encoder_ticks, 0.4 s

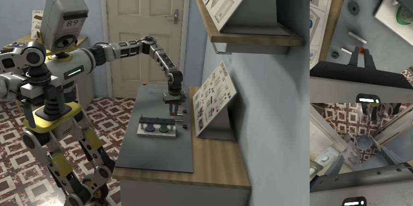R joints -3 115 36 124 -50 100 -133, 278 -292 1080, 0 0 -100, 0 100 0, 110. L joints 99 60 -116 95 -87 71 -15, 452 335 809, 0 0 -100, -75 -66 0, 18. Torso joints 337. Base. Camera 922 -746 1539, -41 76 -50, 87 49 2
2018,3361,2457,3460,1476,3182,530,110,3179,2730,724,3133,1060,2861,1881,18,337,0,0,2048

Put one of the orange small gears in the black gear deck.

2018,3361,2458,3459,1477,3182,530,110,3247,2667,740,3171,1104,2919,2373,10,336,0,0,2048
